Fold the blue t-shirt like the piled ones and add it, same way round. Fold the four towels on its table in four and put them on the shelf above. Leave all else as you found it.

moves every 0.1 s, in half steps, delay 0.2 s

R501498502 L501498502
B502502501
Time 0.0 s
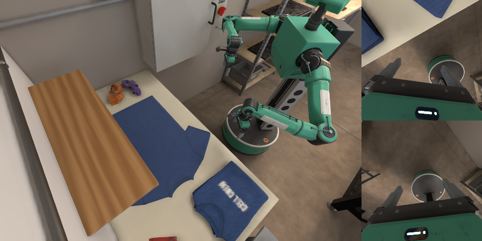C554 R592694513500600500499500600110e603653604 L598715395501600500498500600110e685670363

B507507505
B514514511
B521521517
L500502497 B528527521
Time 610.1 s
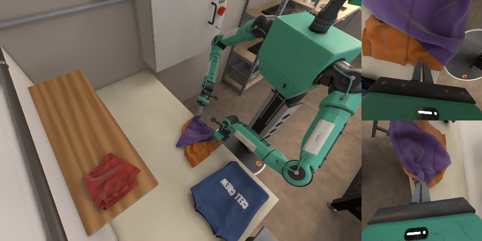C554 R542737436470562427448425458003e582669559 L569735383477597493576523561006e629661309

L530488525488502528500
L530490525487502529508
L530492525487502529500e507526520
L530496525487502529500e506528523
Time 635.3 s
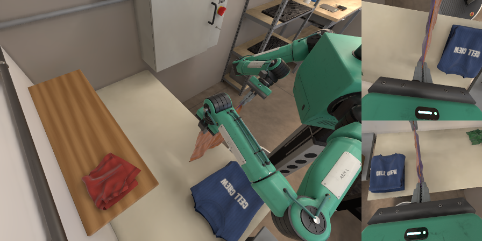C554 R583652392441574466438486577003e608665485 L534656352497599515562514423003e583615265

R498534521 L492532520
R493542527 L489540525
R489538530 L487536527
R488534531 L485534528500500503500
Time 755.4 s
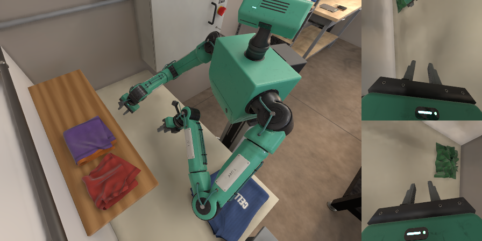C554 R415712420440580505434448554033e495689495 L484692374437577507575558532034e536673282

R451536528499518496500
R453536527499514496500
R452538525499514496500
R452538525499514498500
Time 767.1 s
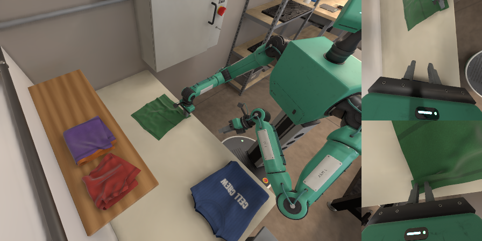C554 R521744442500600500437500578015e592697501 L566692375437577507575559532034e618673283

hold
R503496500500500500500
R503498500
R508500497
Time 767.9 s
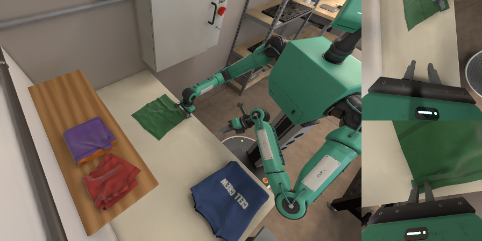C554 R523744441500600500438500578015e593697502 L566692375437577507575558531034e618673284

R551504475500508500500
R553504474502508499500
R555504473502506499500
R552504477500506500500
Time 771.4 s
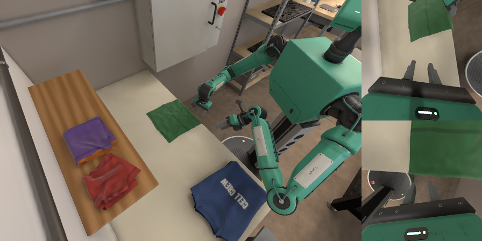C554 R547730443500600499423500564033e609697513 L563692386438577514578558524034e602673291

B500500427
B500500428
B500500432
B500500440
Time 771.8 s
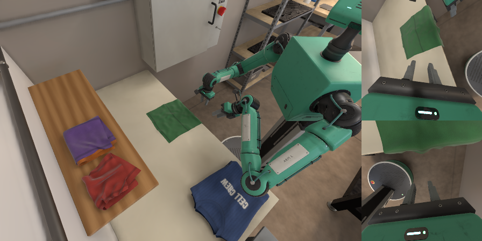C554 R555730465500600499436500577033e626697522 L561692406441577525581558509034e585673304

B500500451
B500500463
B500500479
hold
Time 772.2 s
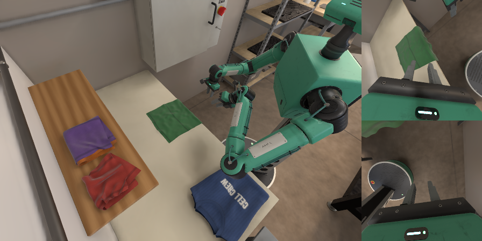C554 R569730486500600499452501588033e650697529 L563692428447577535581558493034e565673324

hold
hold
hold
hold
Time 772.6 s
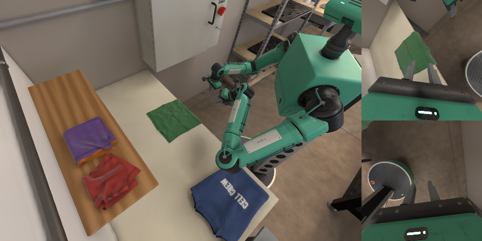C554 R571730489500600499454500589033e652697529 L563692431448577537581558492034e564673325

R502496499 L502496499
R502484499e497486500 L502484499e500484500
R502466499e497468500 L502466499e500468500
R502454499e497458500 L502456499e500458500
R502456499e497458500 L503456498e500458500
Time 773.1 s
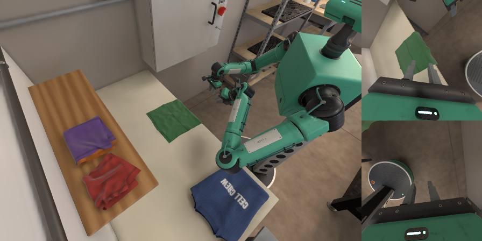C554 R570728489500600499454500589033e652696529 L563690431448577537581558492034e564672325

R502464499e499462498 L503464498e500462497
R502480499e499478498 L502480499e500478497
hold
R502500499
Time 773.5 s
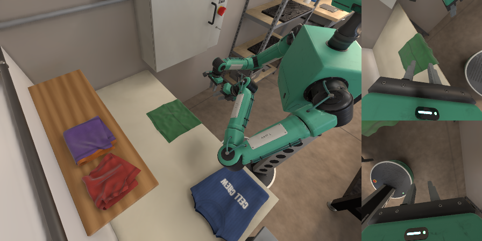C554 R570719489500600499454500589033e652687529 L563682430448577537581559492034e564663325

hold
hold
R494502505501488509503 L506510501501496504503
R484506512502476516507 L508520504499490508504
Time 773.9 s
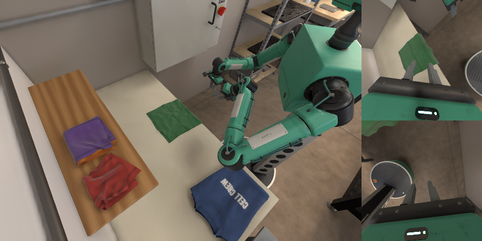C554 R570720489500600499454500589033e652687529 L563682430448577537581558492034e564663325

R479510512504470519500 L509526506500488510500
R478510511504470519500 L506528505500488510503
R476510508502470520500 L505530504500488510500
R475508506502470520506 L505528504500490510500
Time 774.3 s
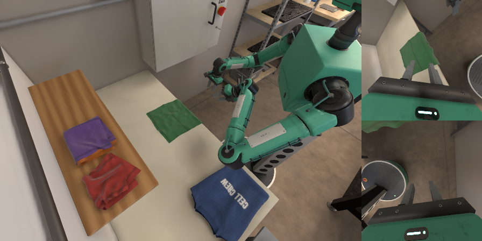C554 R566722491487599500438492578040e654684534 L564687432440574532577564497041e567667329

R475508506502472520500 L504530502499490508500
R472510505502472520503 L506532501499488508505
R472512503502470520500 L504532502500488510500
R472510503502470520503 L503532500500488510500
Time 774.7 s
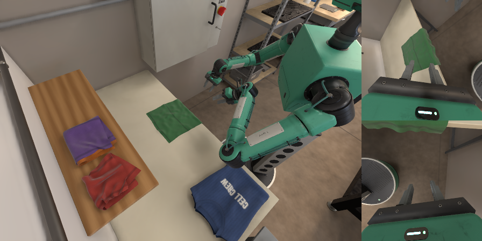C554 R560725493473596498424480562049e657681538 L565694433433570526573569503046e570672333

R471510501502470520500 L502534499500488510500
R472510498502472520503 L503534500500490510505
R470512497502472520500 L502536499500490510500e511512515
R470512499504472519503 L500536500500488510500
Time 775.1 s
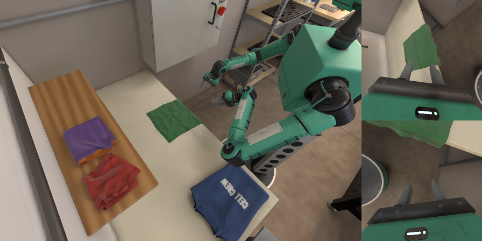C554 R554727493460591492416468544055e658679540 L565702433426564520567574509051e573677336

R469512498504470519500 L500536500500488510500
R468512496502470520503 L502538499499488508504
R469510495502472520500 L502538499499490508500
R471512494502472520503 L500538500500490510503
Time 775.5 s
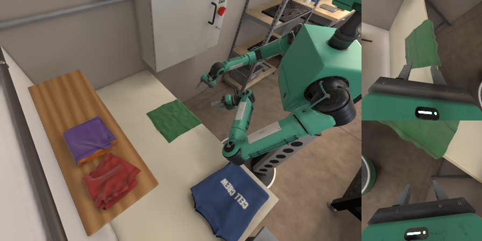C554 R546731493450585484414455524061e658677542 L565710433420559513560578514055e577680339

R468514493502470520500 L500540497500488510500
R467512492502470520504 L500540497500488510503
R466512490502470520500 L498542497500490510500e514512517
R463514487504470519504 L495542496500490510503e513510515
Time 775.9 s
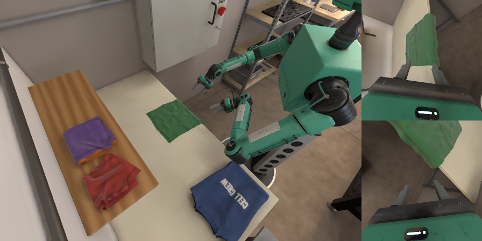C554 R539734492443578473419442505068e655676543 L565719434415553506553583518061e581684343

R459516485504472519500 L494544495500488507500e516514515
R458516483502472520503 L495546494500488507503e519516516
R460514482502470520500 L494548492500490510500
R457514482504470519504e451496486 L491548491500490510500
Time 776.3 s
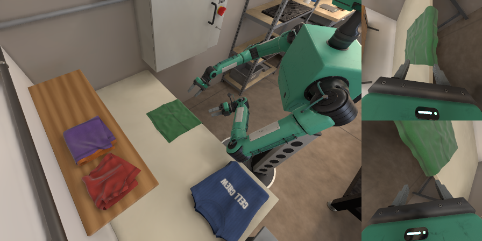C554 R530738489439570462429431487075e647674543 L563729433412547498546586522067e585687346

R455516478504470519500 L491550491499488508500
R455516478504472519503 L490550490499488508505
R453516480504472519500 L490550490500490510500
R458514479503474518500 L490546490501490509500
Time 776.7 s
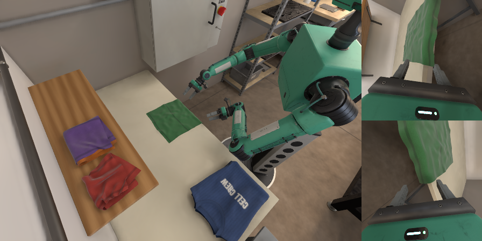C554 R520742485439562450444422471082e637674539 L561740431409541490537589525072e590691350

R476506483501482512500 L495528494501494504500
R494500492
R502498499501500502500 L502500499
L502498499
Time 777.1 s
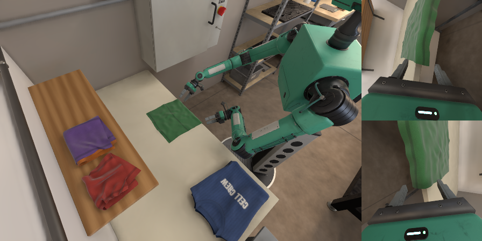C554 R514744482442557442455418464082e632679531 L559747430408537486532591527072e593693353

hold
R499500496500500500514 L498500497500500500510
R489512488 L487508492
R478524484500500500524 L475516486500500500515
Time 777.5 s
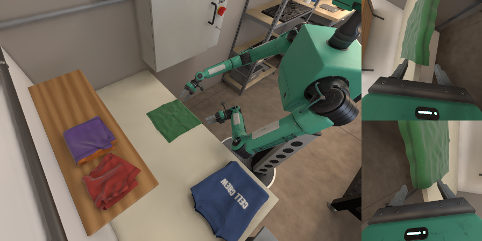C554 R514744482441557443455418464082e632679531 L559747430408537486533591526075e593693353

R472528478 L467520482e485492493
R471526477503500500500 L463518483
R471520474 L461510486
R470512472 L458504486
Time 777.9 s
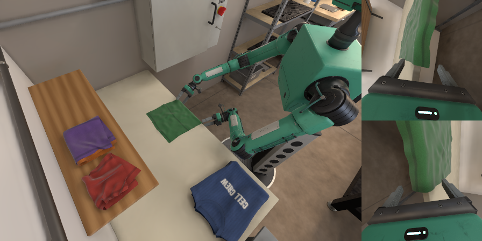C554 R509750478441557443456418464106e626682523 L552751427408537486533591526090e591691352

R469506471 L455500488
R470504472 L456500487
R483504483 L474500492
R495498494
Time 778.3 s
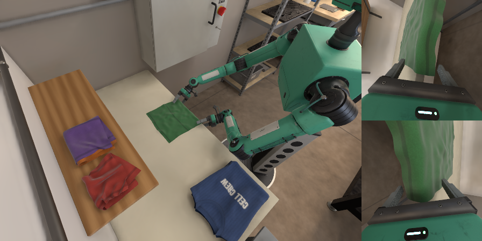C554 R502753473441557443456418464106e619683515 L543752425408537486533591526090e588689350

hold
hold
hold
hold
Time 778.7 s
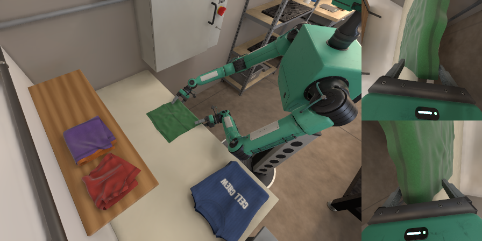C554 R501752472441557443456418463106e618683514 L542752425408537486533591526090e588689350

R500498500 L499500498
L500500500
R500498500
R502498499
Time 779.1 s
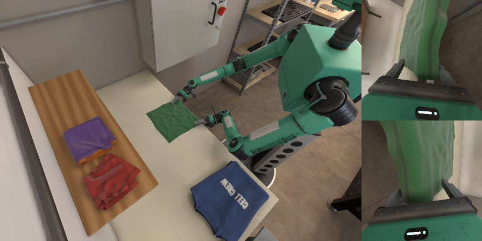C554 R501753472441557443456418463106e618683514 L541752425408537486533591526090e588689350

hold
hold
R508494501500500500497 L508494501500500500497
R515490507500500500493e506496515 L514492505502500499495
R517490510e510494520 L517492510
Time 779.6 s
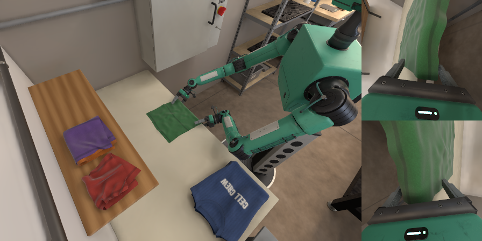C554 R501753472441557443456418464105e619683514 L542752425408537486533591526089e588689350

R516490508498500501494 L517492510500500500495
R516492508 L516492508
R514490509500500500494 L515492507501498502495
R517492510 L514494509
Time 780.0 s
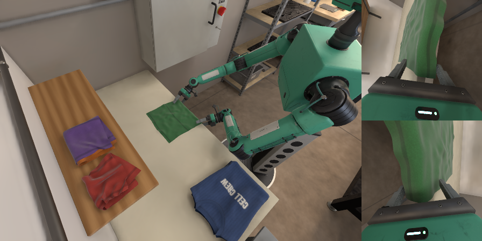C554 R504751474441557443456418464093e622682519 L545750427408538486533590527080e589690351

R517492510500500500493 L514494509500500500495
R517492510 L514492509e495498511
R514490509500500500492 L513490508500500500492
R514490509 L513490508
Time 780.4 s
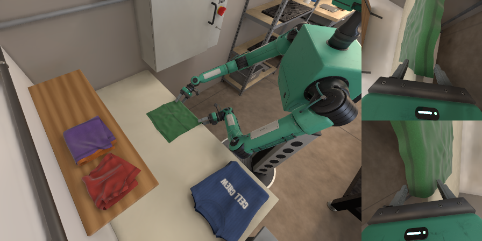C554 R507750477441557443456418464080e625682523 L548749429408538486533590527070e589690353

R513488508500498500490 L513490508500500500492
R516488508 L512488506
R514486509500500500489 L511488505500500500491
R513486508 L511488505
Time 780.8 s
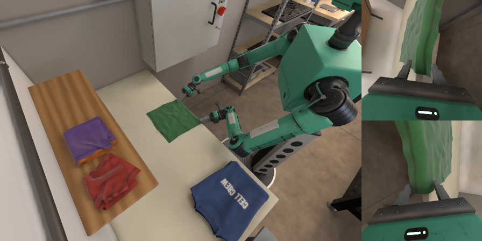C554 R510748479441557443456418464062e628681526 L550747431408538486533590527054e589690354

R513486508500500500485 L509486506500500500487
R513486508 L509486506
R511484505 L508486504
R507488503
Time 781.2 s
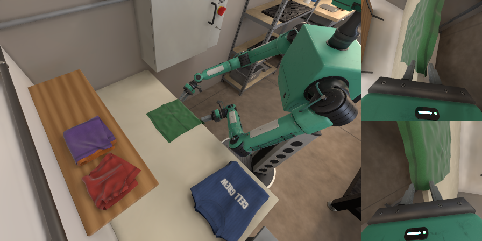C554 R513746481441557443455418464036e631680530 L552745433409538486533590527032e590690355

L502496499
hold
hold
L507508500496500508519
L512518499489502515536
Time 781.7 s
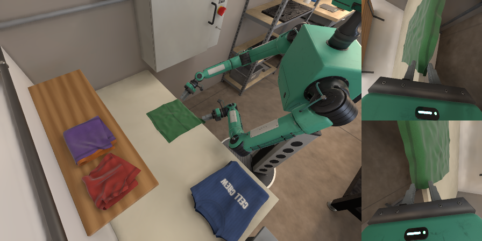C554 R514744482441557443455418464036e631679531 L553744433409538486533590527032e590690355

L510522497486502518500
L504520492486500518522
L500520490487500517500
L496518488487500517500
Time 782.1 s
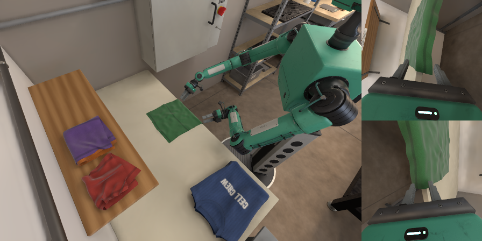C554 R514744482441557443455418464036e631679531 L554747433405527484523595519078e593692361

L487510485491500511500
L477504482495500506500
L469500481
L467500482500500500503
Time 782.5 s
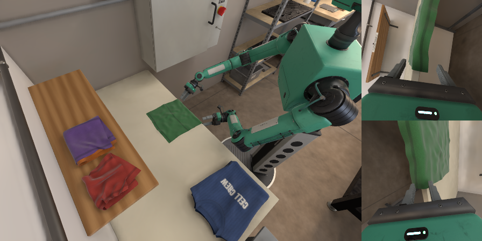C554 R514744482441557443455418464036e631679531 L552751431403515482514598511084e594693363

L467500482e480488490
L470498482
L479496488
L494498495
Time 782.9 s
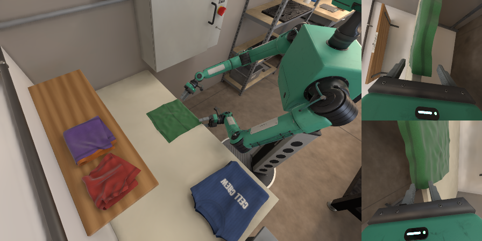C554 R514744482441557443455418464036e631679531 L545751427403515482513599511087e591691360

hold
hold
hold
hold
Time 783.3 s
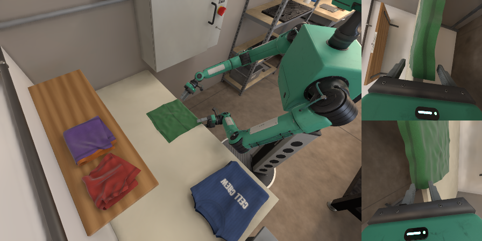C554 R514744482441557443455418464036e631679531 L543751426403515482513599511087e590690360

hold
L503492498500498500493
L503486498502498499487
L506486501
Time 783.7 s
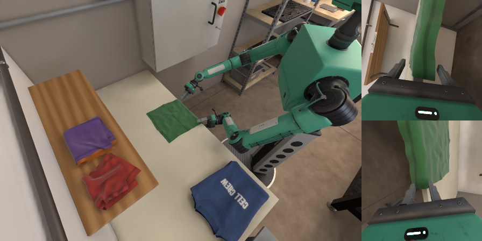C554 R514744482441557443455418464036e631679531 L543751426403515482513599511087e590690360

L508488504500500500495
L510490507
L512490506501500502496
L512492506
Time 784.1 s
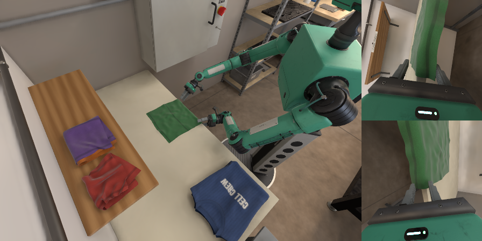C554 R514744482441557443455418464036e631679531 L544749427403516481514598511069e590690359

L512492506500500500495
L512492506
L513492508500500500495
L512492506
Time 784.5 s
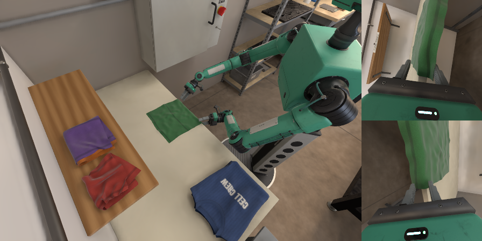C554 R514744482441557443455418464036e631679531 L546747429403516481514598511060e591690360

L512490506500500500493
L509488506
L508488504500500500492
L507486503
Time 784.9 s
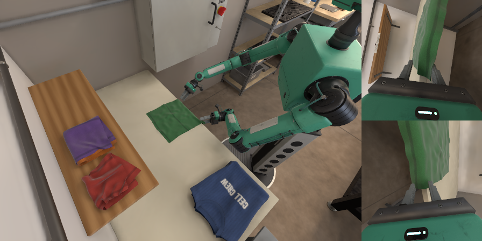C554 R514744482441557443455418464036e631679531 L549745431403516481514598511048e591691361

L507486503
hold
L502496499
hold
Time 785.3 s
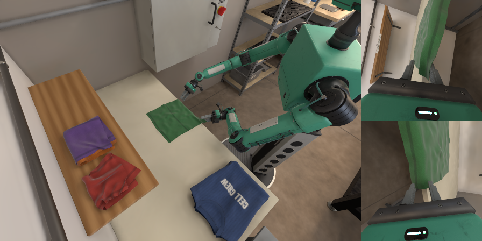C554 R514744482441557443455418464036e631679531 L550743432403516481514598511040e591690361

hold
L503500498501500502492
L504502499501500502485
L506502501
L504502502500500500489
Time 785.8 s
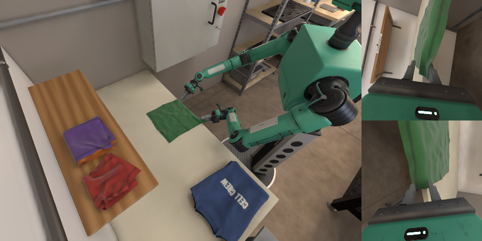C554 R514744482441557443455418464036e631679531 L550743432403515481513598511025e591691361

L504504502
L506504501500500500486
L506502498
L506502498
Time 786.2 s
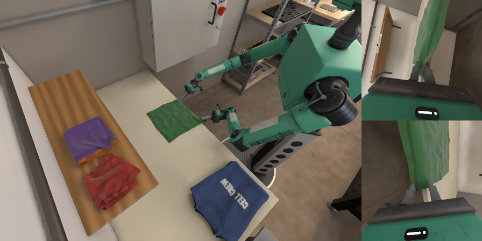C554 R514744482441557443455418464036e631679531 L551744433403515481513598511002e592691363

hold
L502498499
hold
hold
hold
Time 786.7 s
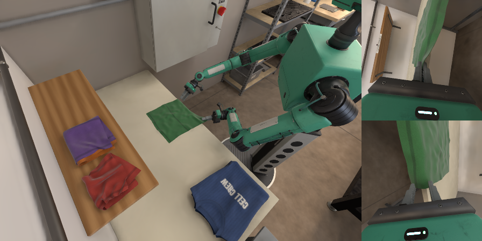C554 R514744482441557443455418464036e631679531 L551745433403515481513598511002e592691363

hold
R511494505496504498500 L496482495499510491500
R521492512492508496500 L491464494495518484500e452476451
R527490513490508493500 L489456491496520481500e446468445
R526490508490508493500 L489456491497520482500e450468447
R522488506490508493500 L489456491495520484500
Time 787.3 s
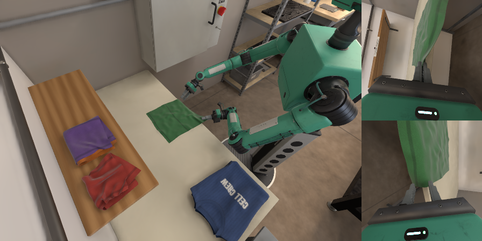C554 R515744484441557443453418468036e634679532 L550741432403521487520598509002e588689357

R522488506491508491500 L487454489494520482500
R518486502491508491500 L486454491496520481500
R518488497490508493500e508490511 L486452488496520481500
R514486492487510492500 L485450486496520481500
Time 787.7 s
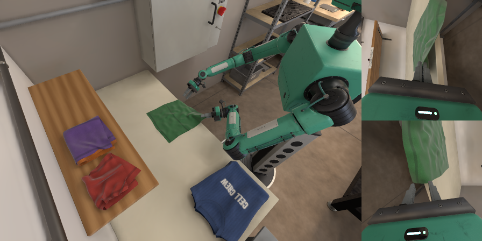C554 R521741486441556442445419478036e639677537 L547731430407536502536593501002e576680343

R510484490485512489500 L485450486497520482500
R513482483483514487500 L485452486497520482500
R514480482482516486500 L484450485496520481500e463444453
R518478477481514487500 L481448484496520481500
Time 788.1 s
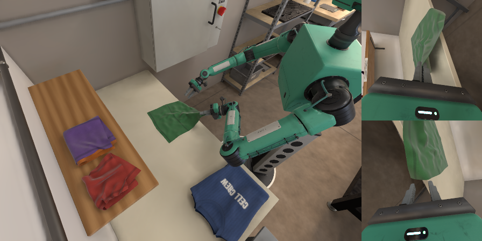C554 R523739485440555442438422491036e641675540 L544721428414549515548587492002e569670331

R520476476481514487500 L480448482496520481500
R523478471482514486500 L482450481494520482500
R525476470481516487500 L482446481494520482500
R527476468481516487500 L480446482496520481500
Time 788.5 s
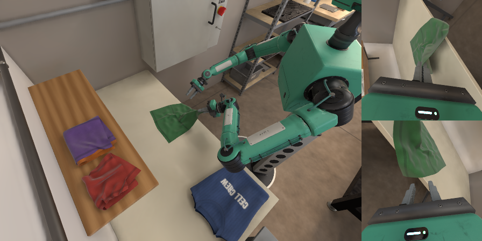C554 R527735480439553441430429509036e643673543 L540710425425561525558579481002e562657320

R527474466481514487500e500480517 L479444481496520481500e480424455
R525472467482514486500e497480517 L479446481496520481500
R528474467482516486500e504488512 L479444481496520481500
R528474467481516487500e512502503 L482444481496520481500
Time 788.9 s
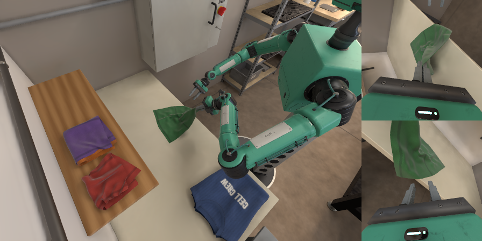C554 R531731474437551441426437524036e644670546 L536700421436570532564571471002e559647313

R527474466481514487500e520514493 L482444481496520481500
R524472465479514485500 L483444483496520481500
R521472465479516485500 L481442484495520479500
R520474463482516486500 L481444484495520479500
